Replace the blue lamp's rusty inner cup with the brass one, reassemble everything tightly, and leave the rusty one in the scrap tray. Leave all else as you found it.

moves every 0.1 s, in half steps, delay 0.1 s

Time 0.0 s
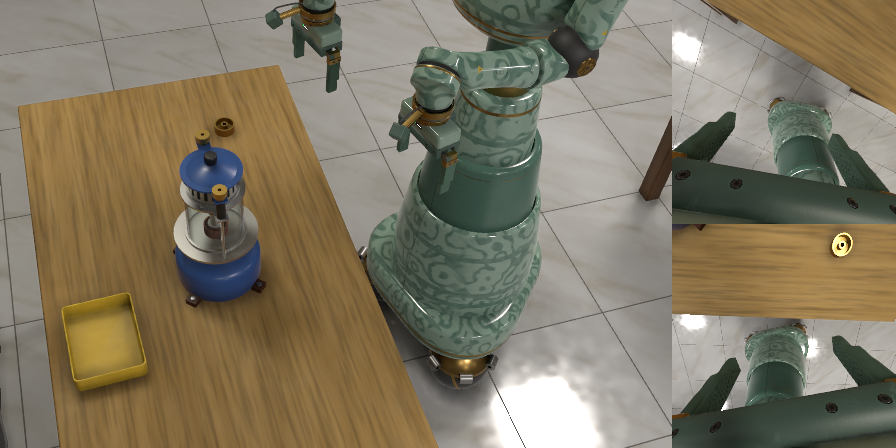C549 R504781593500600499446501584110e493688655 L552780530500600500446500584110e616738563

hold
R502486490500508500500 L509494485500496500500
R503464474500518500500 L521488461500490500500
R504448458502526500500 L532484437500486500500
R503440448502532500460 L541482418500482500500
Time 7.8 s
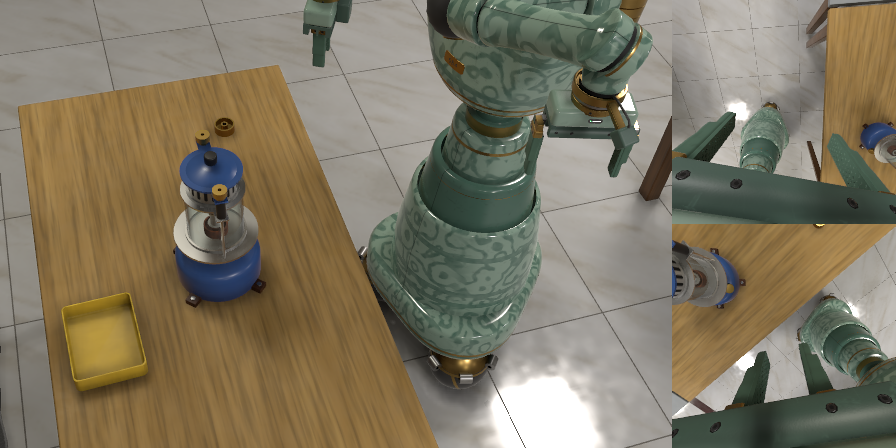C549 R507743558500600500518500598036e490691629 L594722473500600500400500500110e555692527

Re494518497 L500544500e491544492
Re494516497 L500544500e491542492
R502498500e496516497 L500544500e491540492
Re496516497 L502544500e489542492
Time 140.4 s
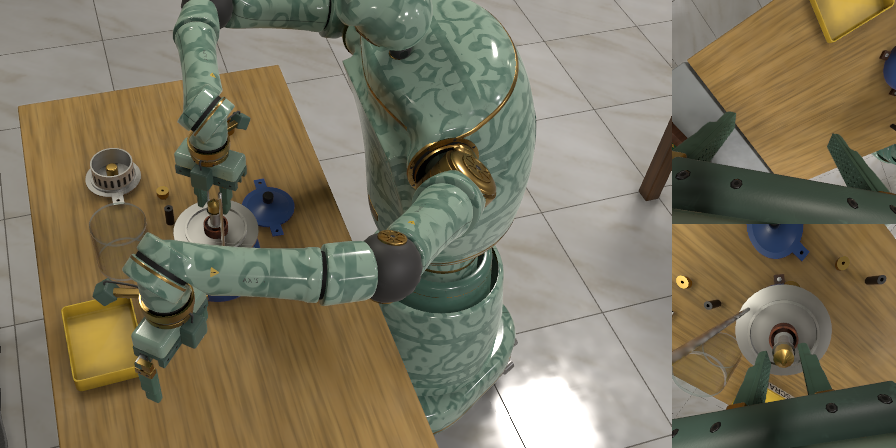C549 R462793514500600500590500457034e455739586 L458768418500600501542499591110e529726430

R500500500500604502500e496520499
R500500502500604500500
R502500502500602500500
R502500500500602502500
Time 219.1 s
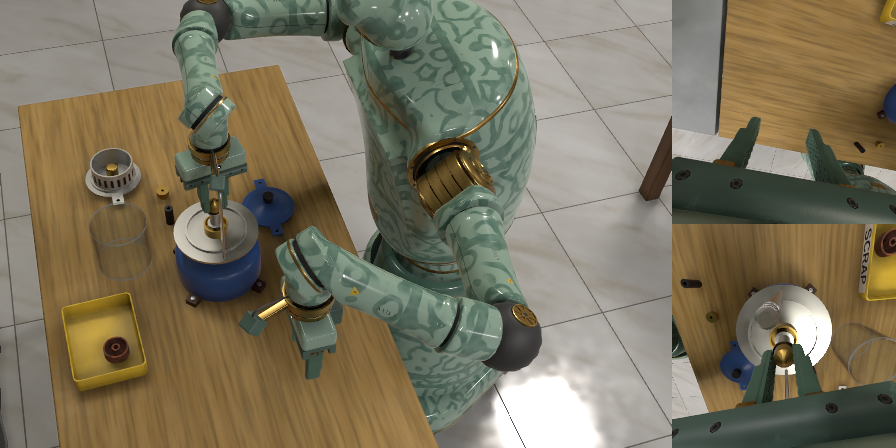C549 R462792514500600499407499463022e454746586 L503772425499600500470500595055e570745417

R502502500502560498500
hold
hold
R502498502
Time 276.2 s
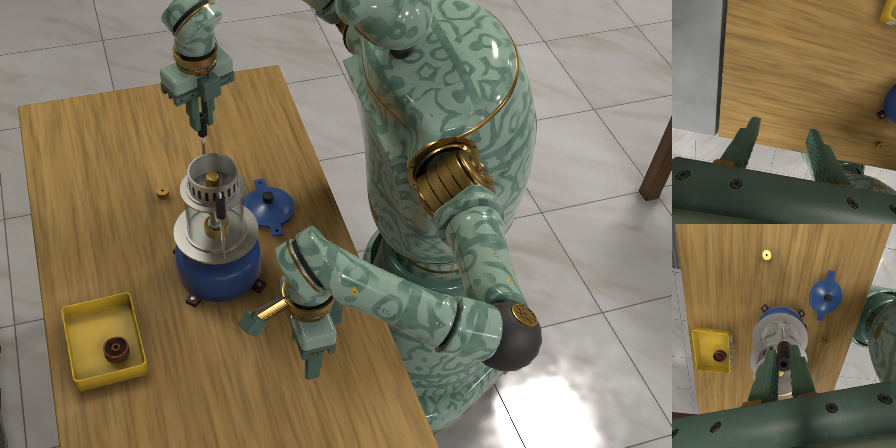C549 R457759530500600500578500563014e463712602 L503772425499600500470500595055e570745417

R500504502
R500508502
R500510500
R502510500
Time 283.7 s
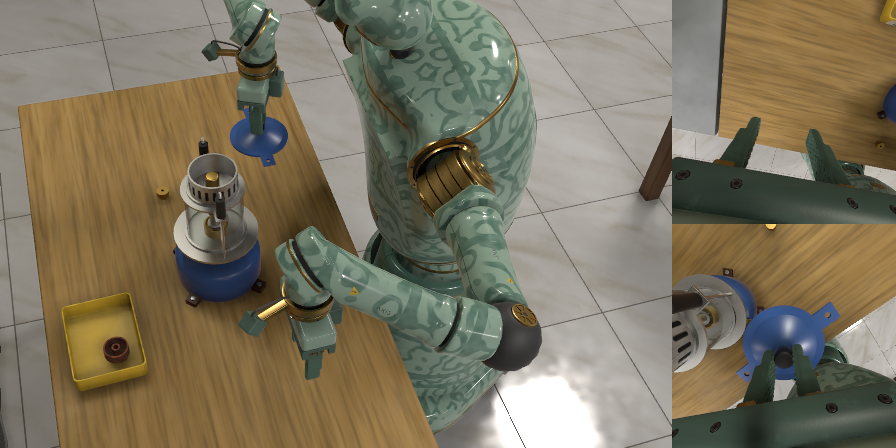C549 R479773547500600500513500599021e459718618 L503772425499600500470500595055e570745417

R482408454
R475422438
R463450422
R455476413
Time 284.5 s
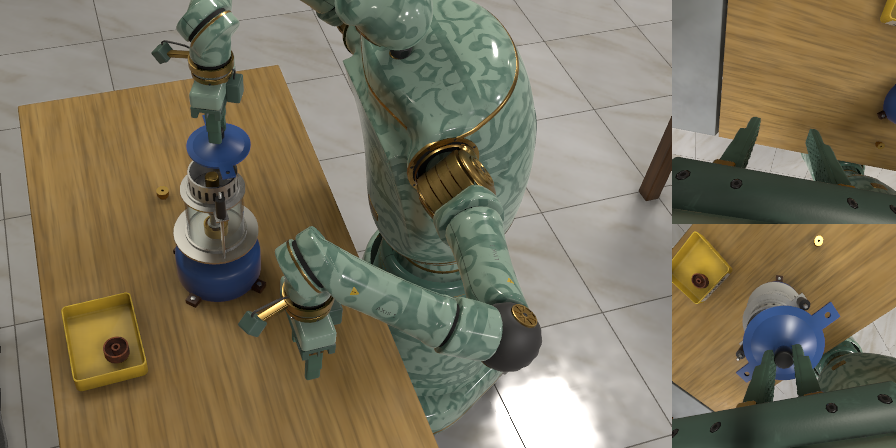C549 R464755517501600501513499599021e469708590 L503773425499600500470500595055e570745417

R490518488
hold
hold
R502498500500502500500
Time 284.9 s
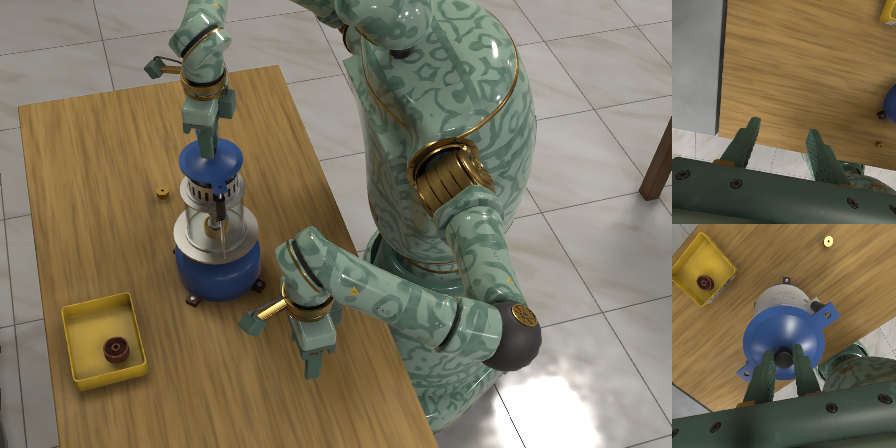C549 R462758514500600500513500599021e468711586 L503772425499600500470500595055e570745417

hold
hold
hold
R500502502
R500506502500498500500
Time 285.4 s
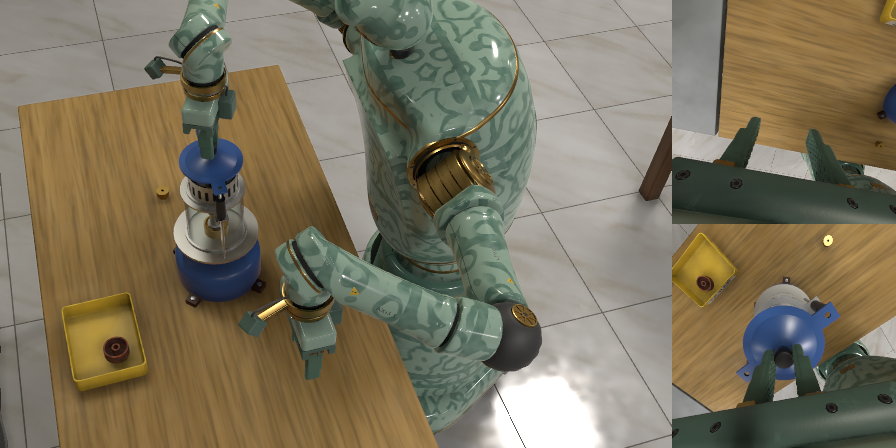C549 R462759514500600500514500599021e468711586 L503772425499600500470500595055e570745417

R502508502
R502508502
R502508500
R502508500
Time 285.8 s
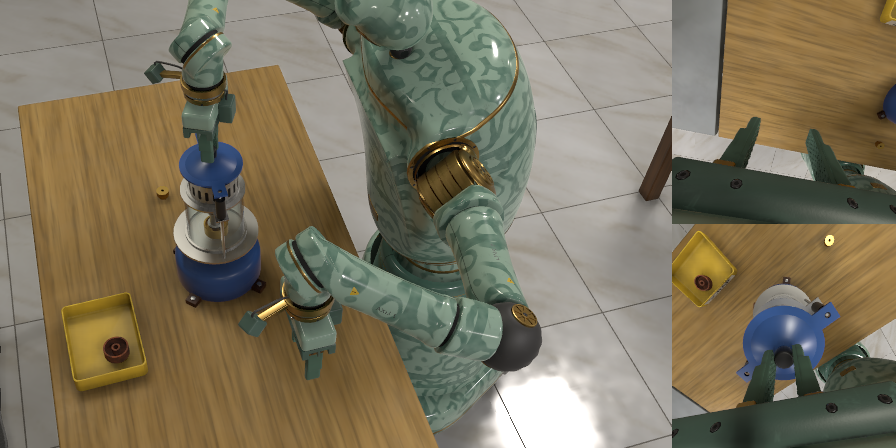C549 R462761514500600500513500599021e467712586 L503772425499600500470500595055e570745417

R502508500
R500506502
R502506502
R502506500
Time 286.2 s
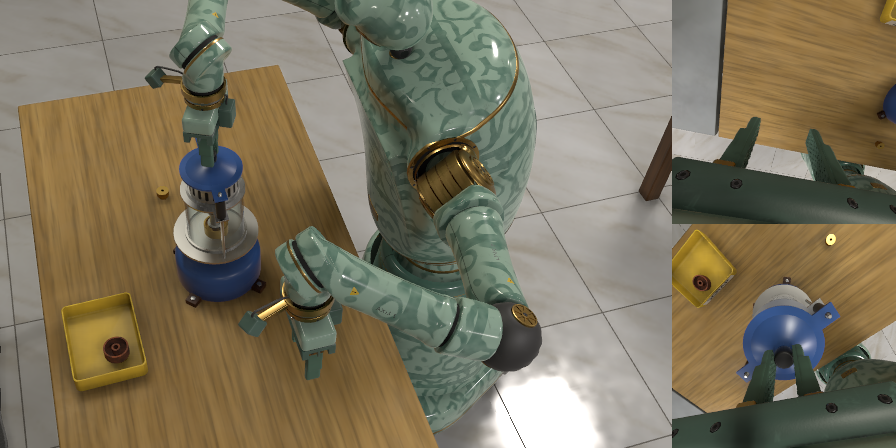C549 R462763514500600500513500599021e466713586 L503772425499600500470500595055e570745417

R502504500
hold
hold
R502500500498500500517
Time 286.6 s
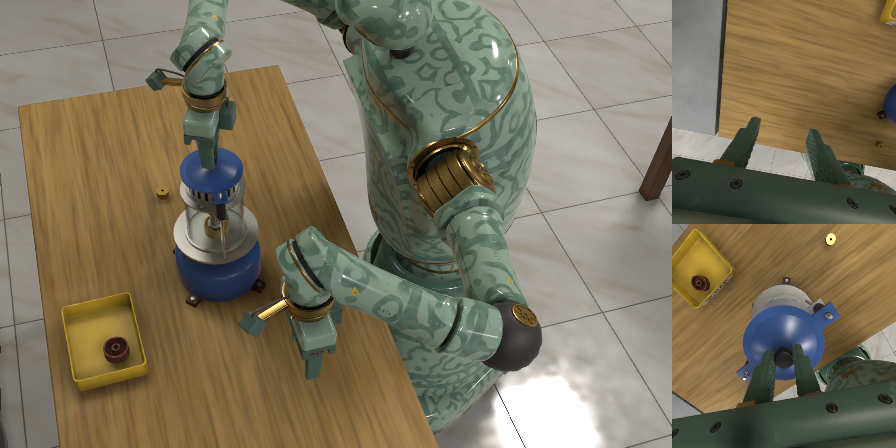C549 R462764514500600500513500599021e466714586 L503772425499600500470500595055e570745417

hold
hold
hold
R500488502
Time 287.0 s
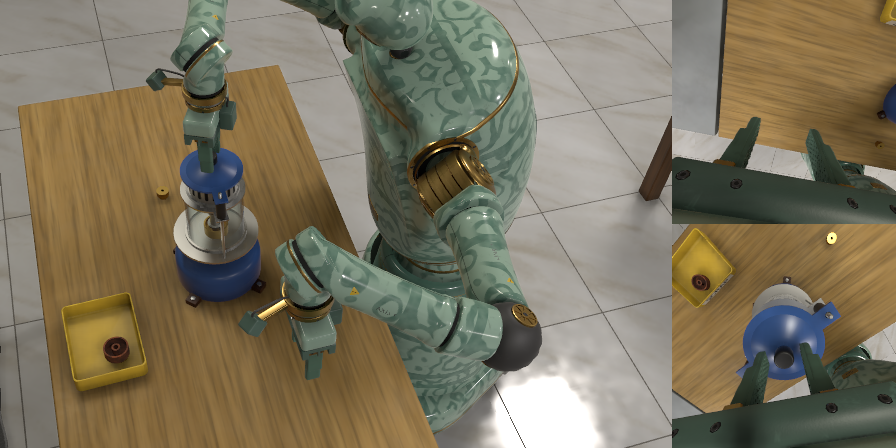C549 R462764514500600500513500599038e466714587 L503772425499600500470500595055e570745417

R500466502
R489462514500506500500
R467478539500514500500
R446500559500522500500
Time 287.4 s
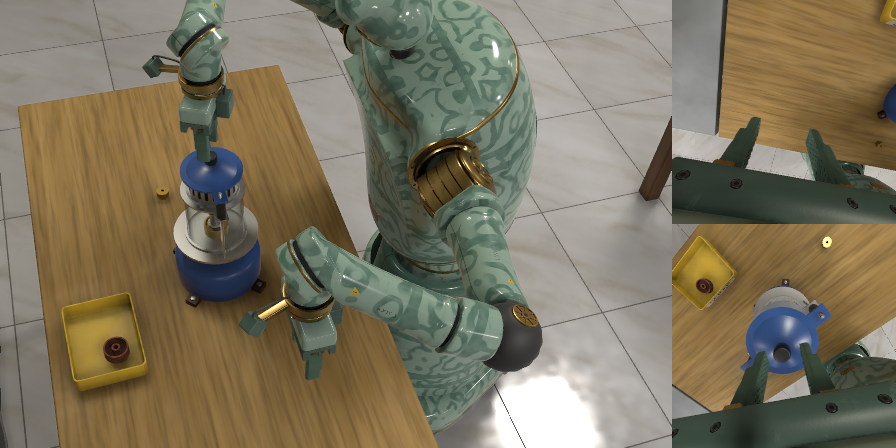C549 R460759516500600500517500599038e467712587 L503772425499600500470500595055e570745417

R438520570500526500500
R438536572502528500500
R443550569502528500500
R448564564500530500503
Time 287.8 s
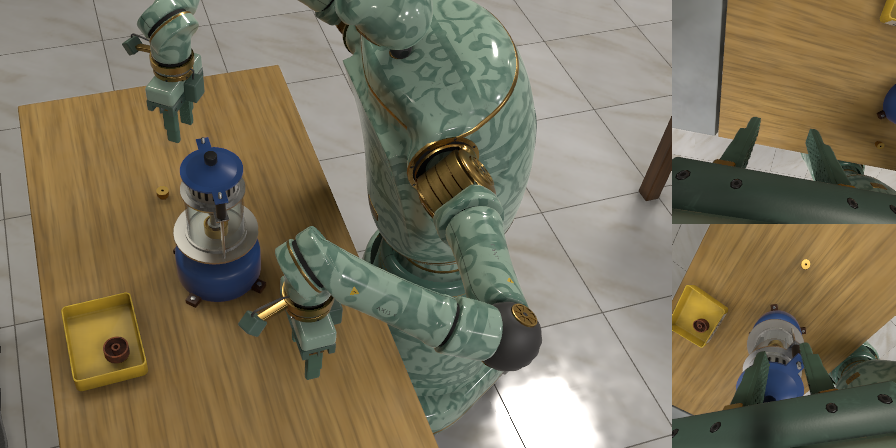C549 R446764531500600500536500593038e462714601 L503772425499600500470500595055e570745417

R453572558500530500500
R458578553502528500500
R465584548502528500500
R470588543500528502500
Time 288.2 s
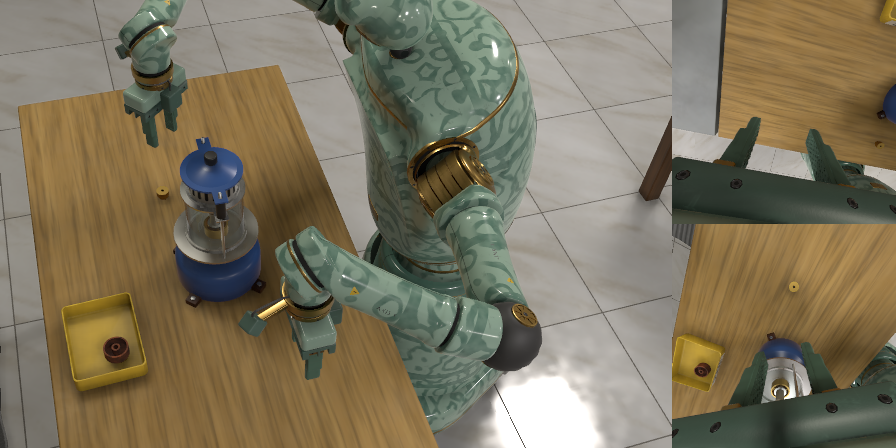C549 R436781544501600500556500583041e456723613 L503772425499600500470500595055e570745417

R474592540500528502500
R481594537500528500500
R485598536500530500500
R490598535502528500500
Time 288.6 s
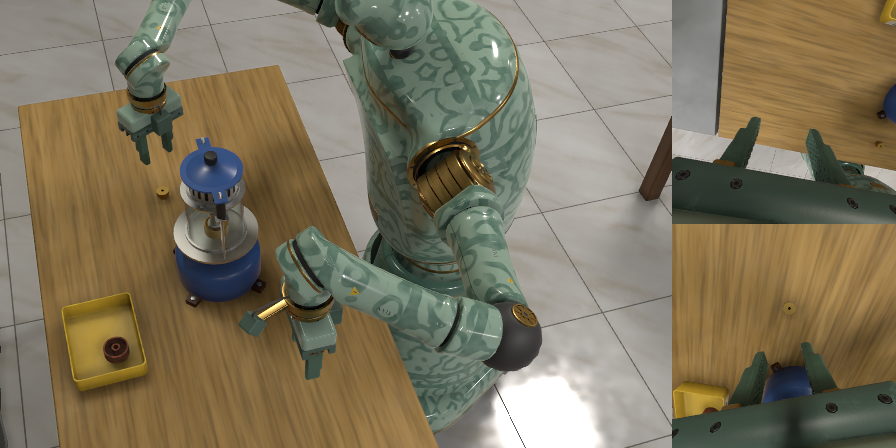C549 R430803552500600500573500568041e453735620 L503772425499600500470500595055e570745417

R496598534502528500500
R499588528500526502500
R501574518500520502500
R503550509500514500500
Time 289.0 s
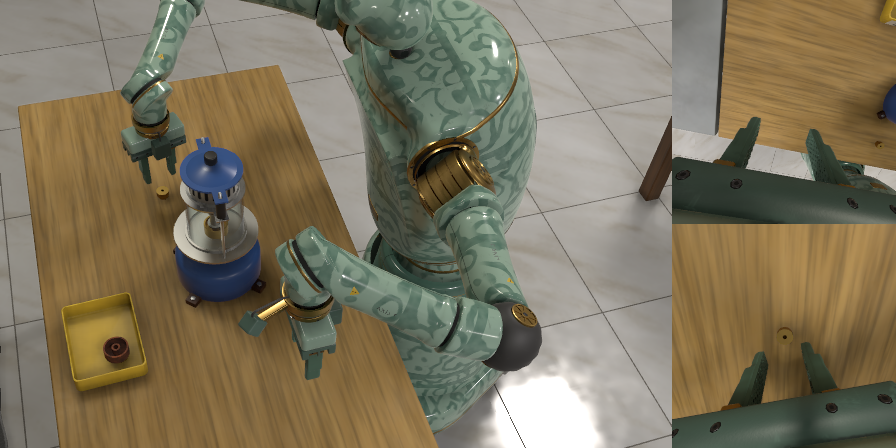C549 R429823559500600500586500552041e451747625 L503772425499600500470500595055e570745417

hold
R502502500
hold
hold
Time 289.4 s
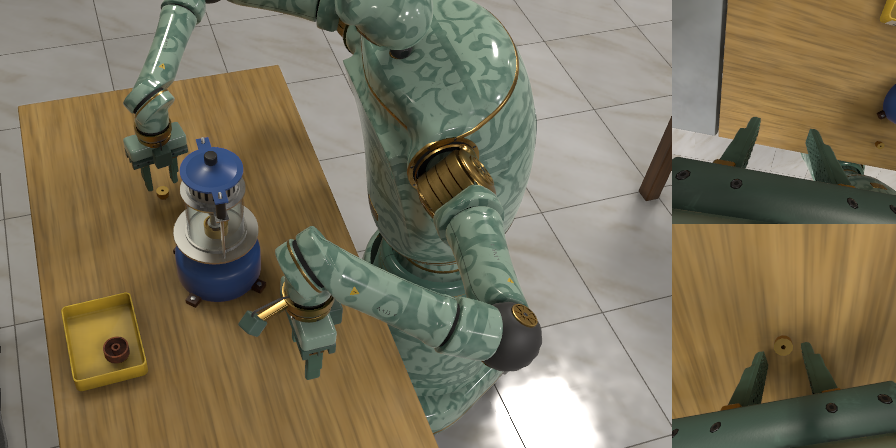C549 R429828560500600500588500548041e451751625 L503772425499600500470500595055e570745417

R500516500
R500534502
R500536502500500502500
R500528500
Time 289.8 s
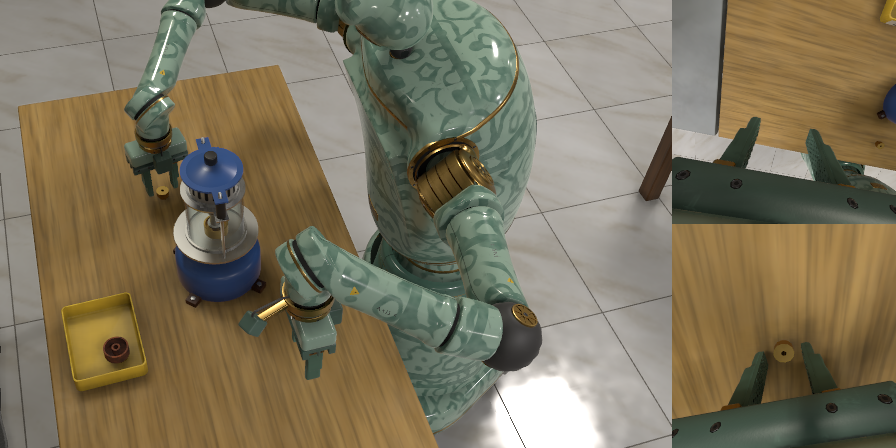C549 R429833560500600500588500548041e450753625 L503772425499600500470500595055e570745417

R500514500
hold
hold
R502498500500500500460
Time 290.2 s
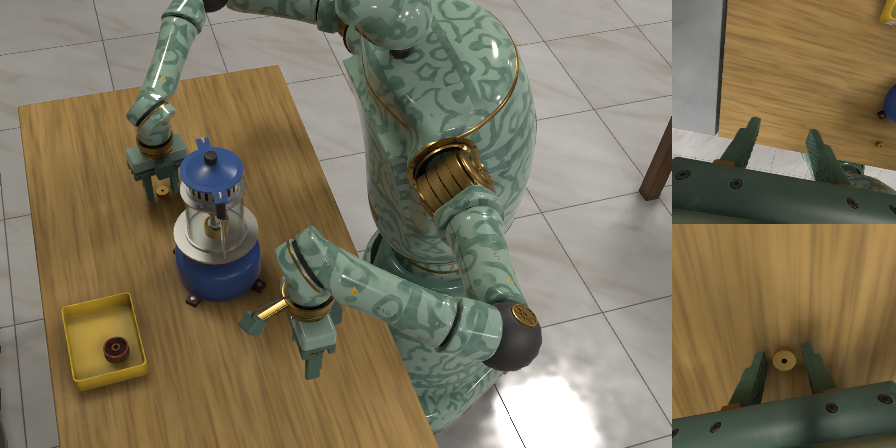C549 R429836560500600500588500548041e450755624 L503772425499600500470500595055e570745417

hold
hold
hold
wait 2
R502474498500494500500
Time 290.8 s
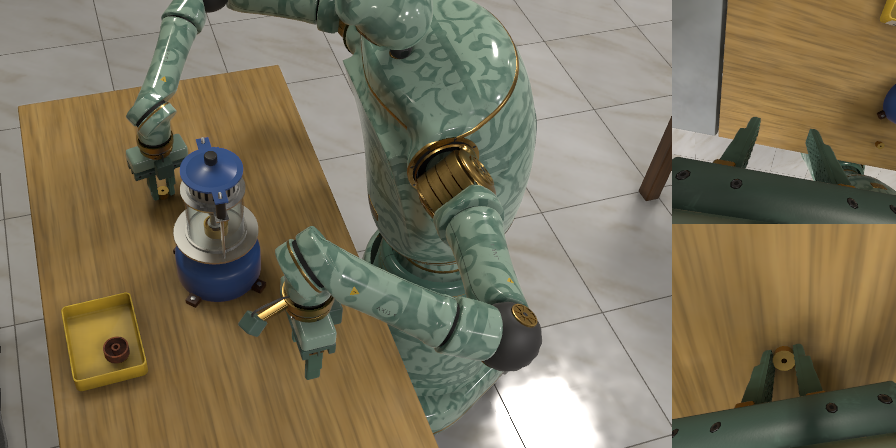C549 R429836560500600500588500548023e450755624 L503772425499600500470500595055e570745417

R505448497500486500500
R507434497500476500500
R509430497500468498500
R509430496500464498500
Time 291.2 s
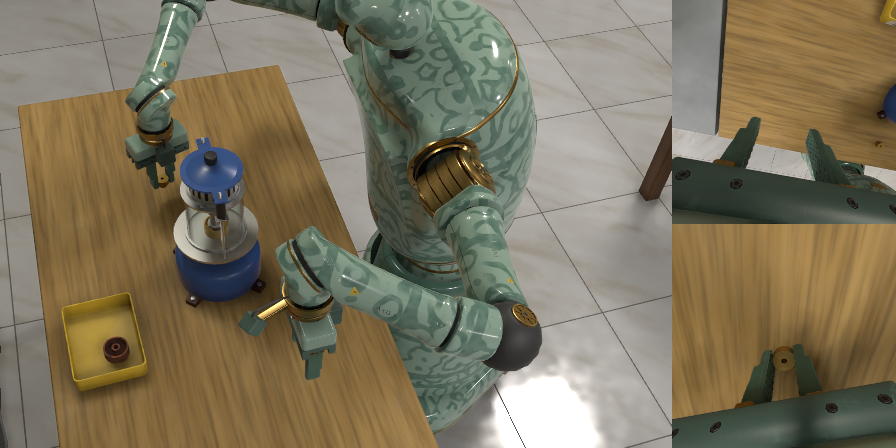C549 R430825559499600500580500560023e451750625 L503772425499600500470500595055e570745417

R509430496500462500500
R509430496500462500500
R507428495500464500500
R507430493500464498500
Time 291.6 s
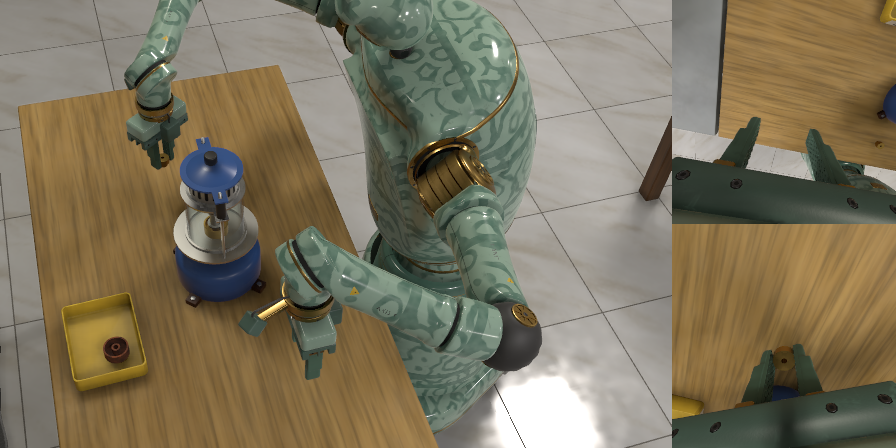C549 R432809558500600500559500581023e452740626 L503772425499600500470500595055e570745417

R510430492500464498500
R510432490500464500500
R510432488498464500500
R513432486498464500500
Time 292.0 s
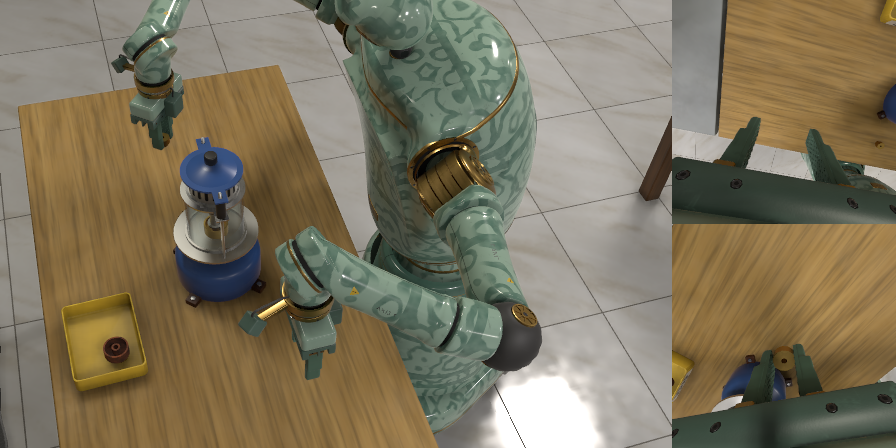C549 R434794556500600500534500594023e455731625 L503772425499600500470500595055e570745417

R515432484500462500500
R520434481500464500500
R520436477500464500500
R525440474500462500500
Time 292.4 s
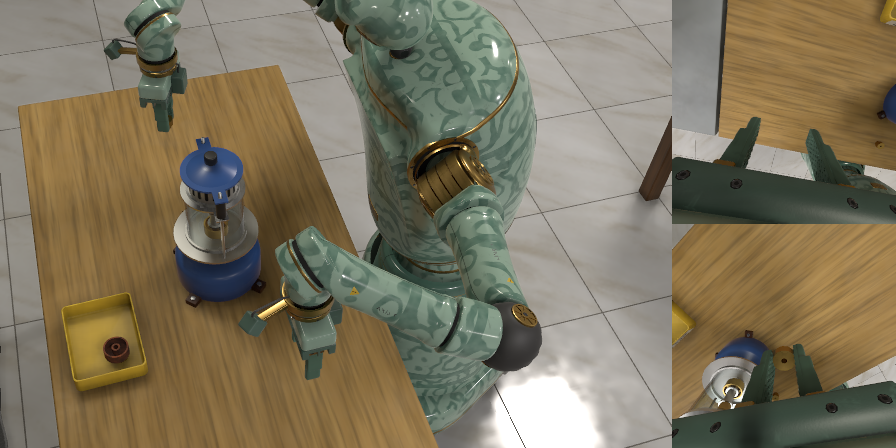C549 R437779552500600499506501600023e457723623 L503772425499600500470500595055e570745417

R528442470500464500500
R530446467500464500500
R533452461500462500500
R538460458500464500500
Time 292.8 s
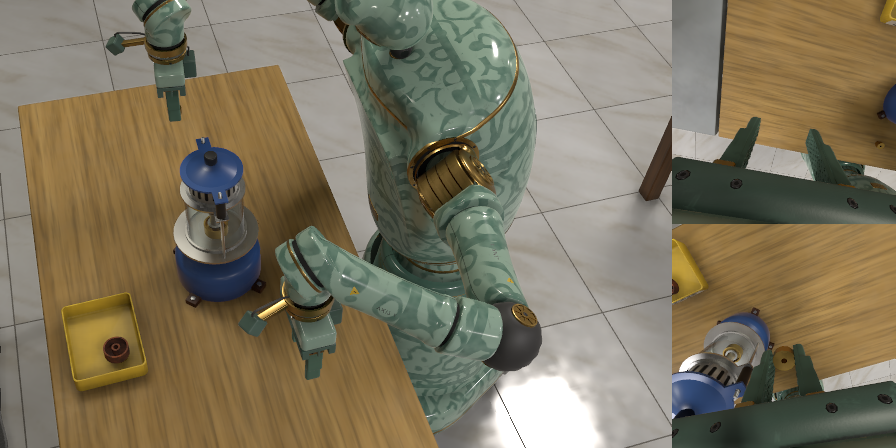C549 R443767545500600500478500597023e460716617 L503772425499600500470500595055e570745417

R541466455500464500500
R543476451500464500500
R543488453500464500500
R533504461498472500500
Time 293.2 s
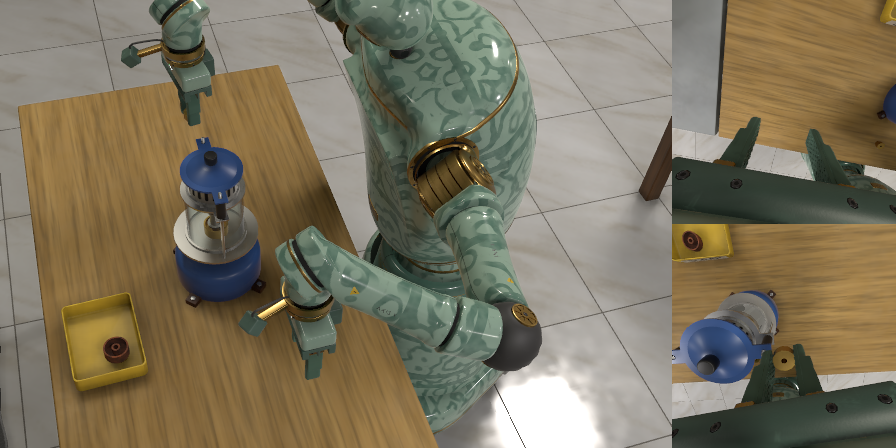C549 R453760535500600500451500587023e463711607 L503772425499600500470500595055e570745417

R523516476498482500500
R512512490
R505504497500498500500
R502500500
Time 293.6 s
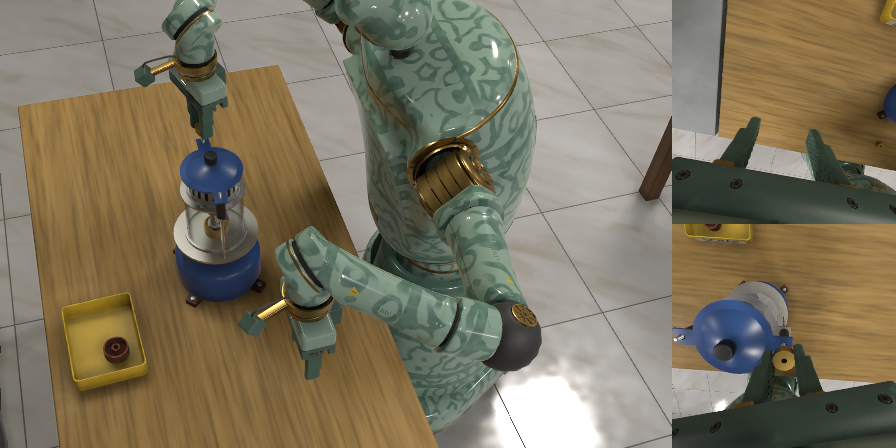C549 R457763530500600500441500581023e463712602 L503772425499600500470500595055e570745417

hold
hold
R500502502
R500506500
R500508500
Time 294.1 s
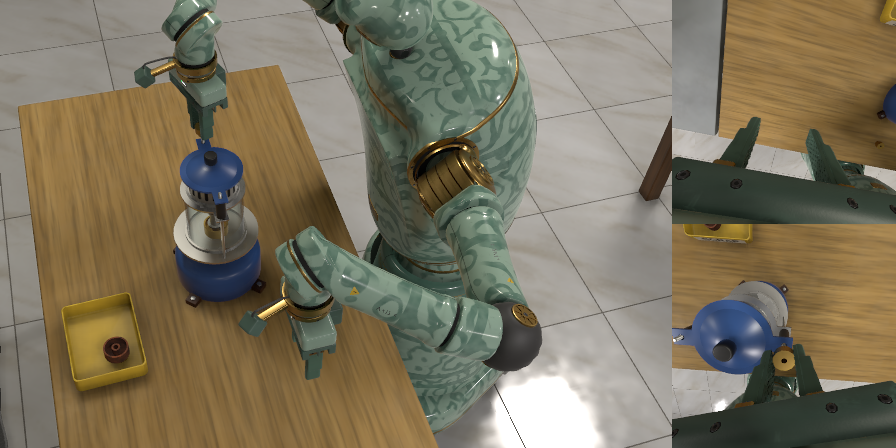C549 R457763530500600500441500581023e463712602 L503772425499600500470500595055e570745417

R500508500
R502508500
R502508500
R500508502
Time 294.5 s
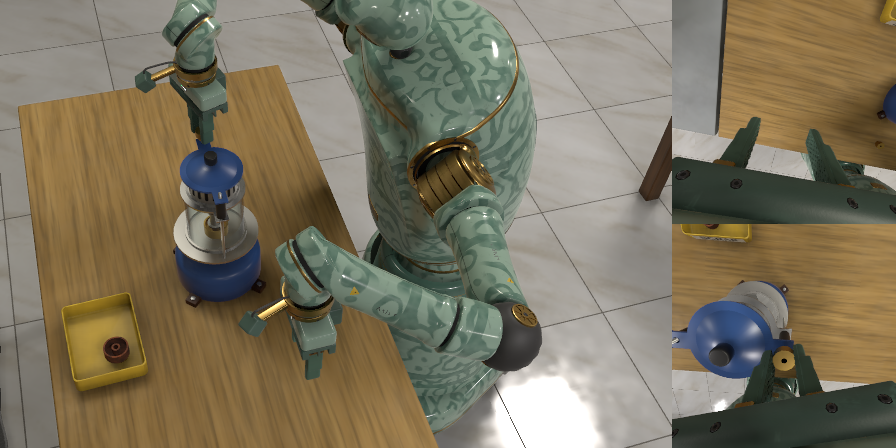C549 R457765530500600500441500581023e462713602 L503772425499600500470500595055e570745417

R500508502
R502504500
R502500500
hold
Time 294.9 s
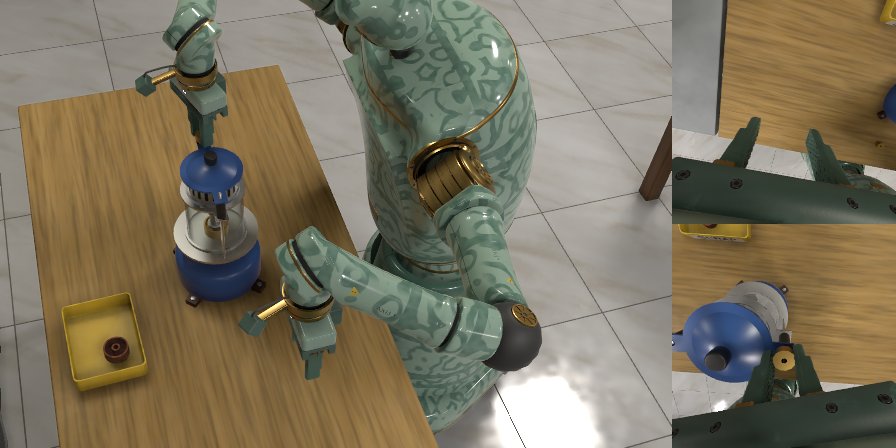C549 R457767530500600500441500581023e462714602 L503772425499600500470500595055e570745417

hold
R502498500500544500500
R502500500500588500500
R502500500500604500500
R502500500500604500500e502496500
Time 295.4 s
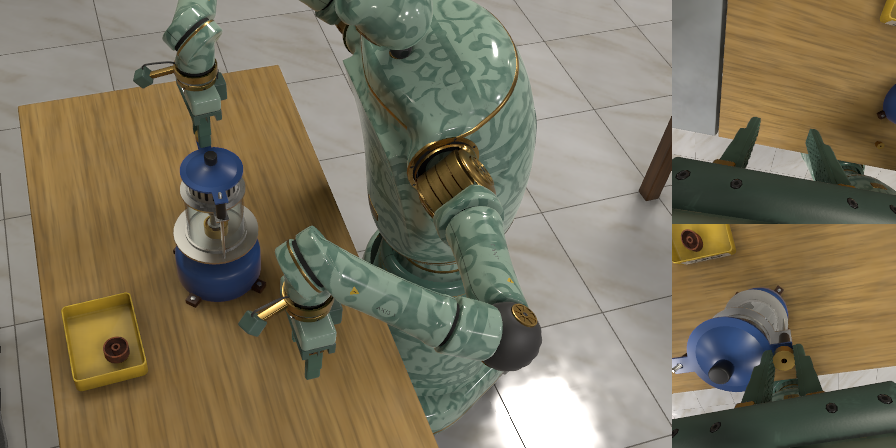C549 R457767530500600500471500596023e462714602 L503772425499600500470500595055e570745417

R502502500500604500500
R502502500500604500500
R502502500500604500500
R502502500500604500500
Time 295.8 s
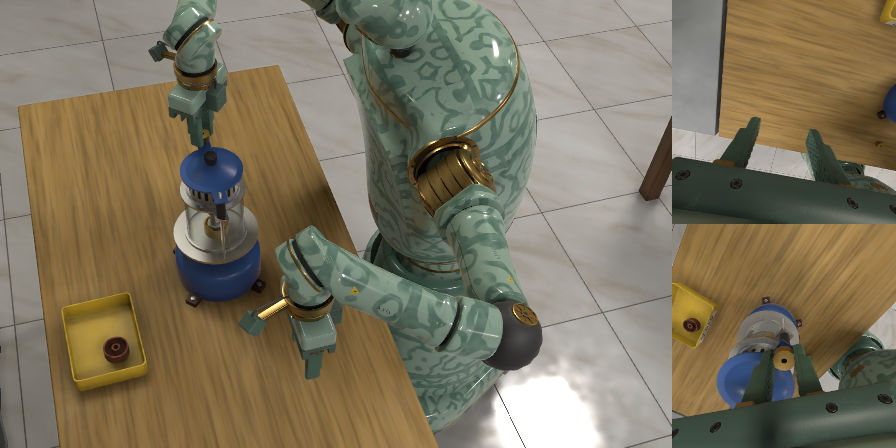C549 R457767530500600500549500587023e462714603 L503772425499600500470500595055e570745418

R500502500502606500500
R500502500502604500500
R500502500502604500500
R500502498500604500500
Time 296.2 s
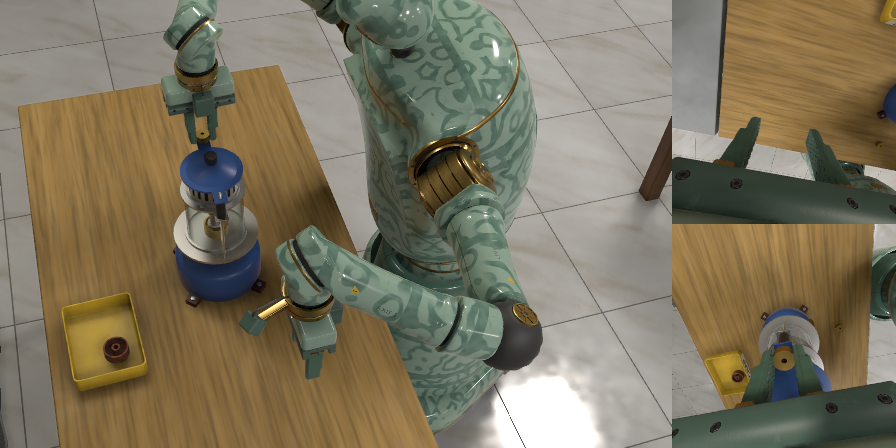C549 R457767530500600500597500525023e462714603 L503772425499600500470500595055e570745417

R500502498500604500500
R500502500500606500500
R500502500502606500500
R500502500502606500500
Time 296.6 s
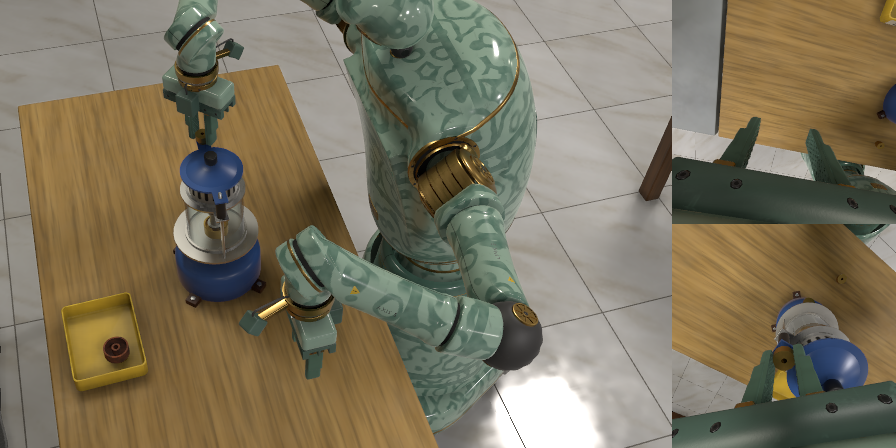C549 R457767530500600500585500447023e462714603 L503772425499600500470500595055e570745417

R498502500500604500500
R498502500500604500500
R498502500502604500500
R498502500502606500500e502498498
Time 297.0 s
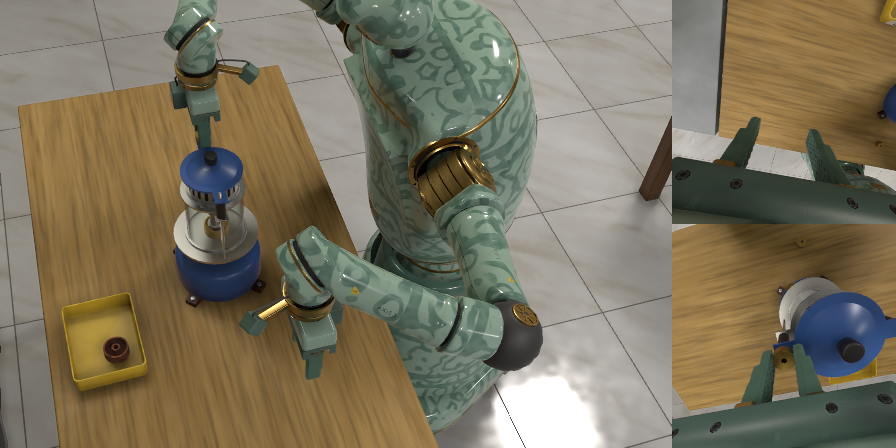C549 R457767530500600500521500402023e461715602 L503772425499600500470500595055e570745417

R498502500502604500500
R498502502502606500500
R498502502502606500500
R500502502502604500500
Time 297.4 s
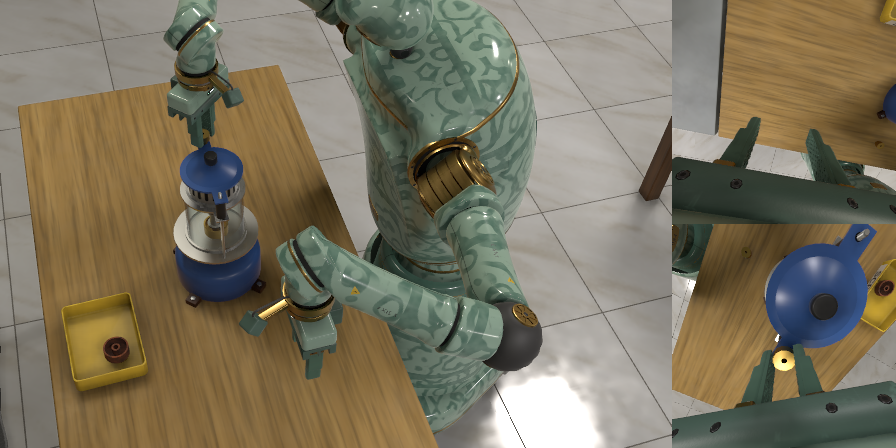C549 R457767530500600500443500418023e461715602 L503772425499600500470500595055e570745417

R500502502502606498500
R500500502502604498500
R500500502502606498500
R500500502502598498513
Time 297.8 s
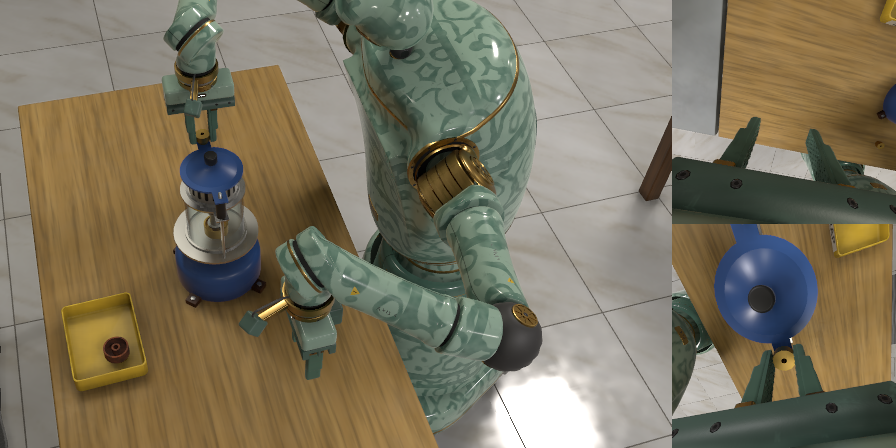C549 R457767530500600499401500483023e461715603 L503772425499600500470500595055e570745417

R500500502502562498500
hold
hold
hold
